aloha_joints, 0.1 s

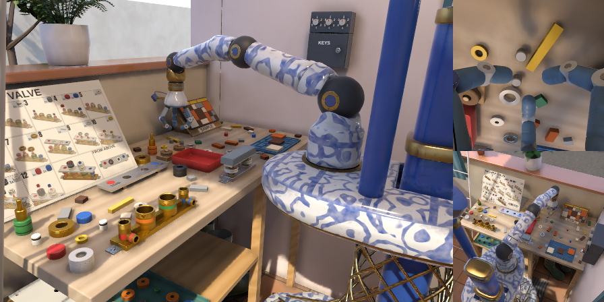R joints 14 68 5 38 -2 75 94, 690 -128 836, 0 4 -100, -27 -96 -4, 37, tips 0 -28 133, 22 13 133, -22 13 133. Torso joints 485. Base. Camera -123 893 1193, 47 -82 -32, -86 -50 3
[0.243, 1.178, 0.079, 0.670, -0.031, 1.306, 1.641, 0.26, 0.000, -0.028, 0.133, 0.022, 0.013, 0.133, -0.022, 0.013, 0.133, 0.485, 0.000, 0.000, 0.000]

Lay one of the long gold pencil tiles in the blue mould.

[0.234, 1.183, 0.064, 0.664, -0.045, 1.269, 1.648, 0.23, 0.000, -0.025, 0.133, 0.021, 0.012, 0.132, -0.022, 0.012, 0.133, 0.485, 0.000, 0.000, 0.000]
